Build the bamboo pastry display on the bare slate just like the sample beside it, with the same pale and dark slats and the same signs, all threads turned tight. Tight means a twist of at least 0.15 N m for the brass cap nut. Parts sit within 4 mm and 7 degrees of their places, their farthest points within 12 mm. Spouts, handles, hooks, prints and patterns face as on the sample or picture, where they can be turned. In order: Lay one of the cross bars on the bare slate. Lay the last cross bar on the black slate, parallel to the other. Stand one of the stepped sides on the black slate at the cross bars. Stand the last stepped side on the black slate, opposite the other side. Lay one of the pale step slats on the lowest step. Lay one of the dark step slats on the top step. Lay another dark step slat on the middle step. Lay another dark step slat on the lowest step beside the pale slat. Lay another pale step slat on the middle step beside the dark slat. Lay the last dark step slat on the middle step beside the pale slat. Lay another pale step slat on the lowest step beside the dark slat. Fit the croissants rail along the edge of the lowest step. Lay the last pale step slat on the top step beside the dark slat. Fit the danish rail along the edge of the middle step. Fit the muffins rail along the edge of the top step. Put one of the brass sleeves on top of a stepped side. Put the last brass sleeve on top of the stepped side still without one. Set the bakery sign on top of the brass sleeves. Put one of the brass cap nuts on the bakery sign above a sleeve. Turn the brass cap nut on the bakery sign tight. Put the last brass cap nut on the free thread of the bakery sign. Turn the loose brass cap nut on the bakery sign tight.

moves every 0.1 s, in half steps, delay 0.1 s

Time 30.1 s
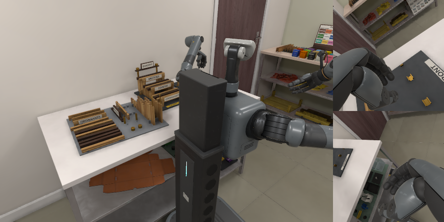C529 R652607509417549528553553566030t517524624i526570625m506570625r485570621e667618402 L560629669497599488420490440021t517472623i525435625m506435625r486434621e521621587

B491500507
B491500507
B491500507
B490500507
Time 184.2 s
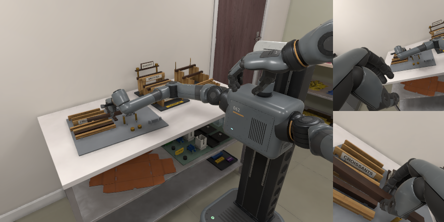C529 R414650527483596521455473585012t517533623i525561625m506561624r486561621e505625551 L550554387490592537581529450030t517476623i526430625m506430624r485430621e619593343

R560484565502496498500e566496558 L527502516504500493500
R563484570502498498500e567524551 L523500515501500494500
R571482580502498500500e578544549 L514502511501500496500
R581478592502498500500e594554548 L505500503
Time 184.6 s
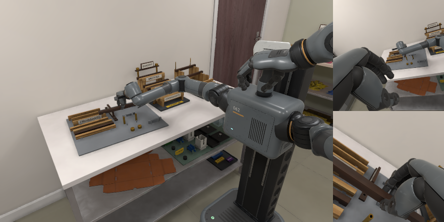C529 R427646541482596522452472583012t517533623i525561625m506561624r486561621e519624564 L557555391495592540583526451030t517476623i526430625m506430624r485430621e624593343

R589476602504498501500e604554542
R591476604e606550532
R591478604504500501500e606544522
R591478602504498499500e607540514
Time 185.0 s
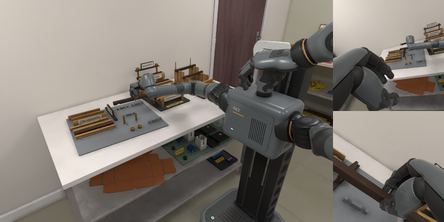C529 R444641561480595522450471582012t517533623i525561625m506561624r486561621e541635573 L558555391496592540583526451030t517476623i526430625m506430624r485430621e624593343

R592478598504498499500e598548500
R596478597504498501500e598544491 L500500500
R597478593502498500500e599534488
R598476589502498500500e593524482
